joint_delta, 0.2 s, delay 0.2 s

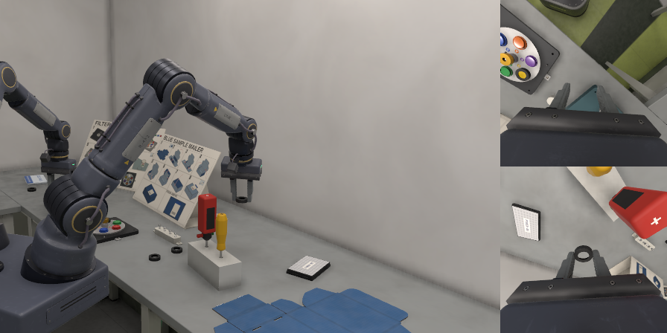R joints 22 26 5 84 -15 51 -28, 537 -390 211, 27 7 -96, -25 97 0, 34. L joints 2 42 -15 82 -12 54 6, 538 316 112, 0 0 -100, -19 98 0, 51. Torso joints 587. Base. Camera -763 -981 651, 89 39 -24, 41 -91 4

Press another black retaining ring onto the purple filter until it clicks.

R501500500500500500499489 L499499500501500500501500 B541617466
